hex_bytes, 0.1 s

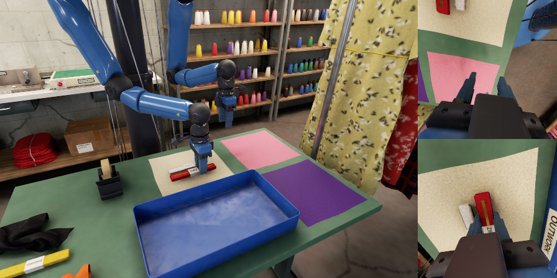R -34 526 713, 0 100 0, 42 0 -91, 29. L 68 426 915, 0 100 0, -42 0 91, 50. Base. Camera 548, 0 49 87, 100 1 0

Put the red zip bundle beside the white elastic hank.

800800800800800800BA280080080080080080077B800800800
